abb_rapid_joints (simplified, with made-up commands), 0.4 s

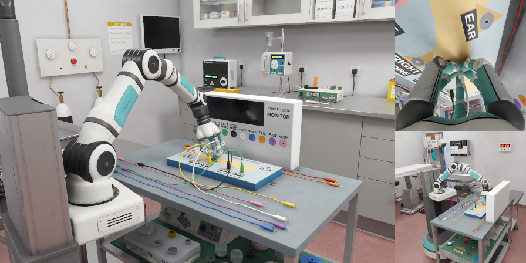R joints -23 40 82 -22 58 95, 673 177 49, 16 -27 -95, 47 -82 32, 7, tips 0 -11 142, 10 -3 142, 7 9 142, -7 9 142, -10 -3 142. Torso joints 602. Base. Camera -259 -909 537, 59 77 -26, 79 -61 -2
MoveAbsJ [-23.2,39.7,81.7,-21.8,58.1,94.7], v10, fine, tool0;
g_MoveTo 6.5;
Set_thumb [0.0,-10.8,142.2];
Set_index [10.4,-3.1,142.1];
Set_middle [6.9,9.4,142.4];
Set_ring [-7.2,8.7,142.5];
Set_little [-10.0,-3.4,141.8];
Set_torso [601.8];
Set_base [0.0,0.0,0.0];

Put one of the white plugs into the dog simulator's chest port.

MoveAbsJ [-23.1,39.8,81.6,-22.0,58.0,94.7], v10, fine, tool0;
g_MoveTo 7.3;
Set_thumb [0.0,-19.0,146.2];
Set_index [17.5,-6.2,145.2];
Set_middle [11.0,15.4,145.4];
Set_ring [-11.2,14.8,145.6];
Set_little [-18.1,-5.4,145.8];
Set_base [-0.1,0.0,0.0];
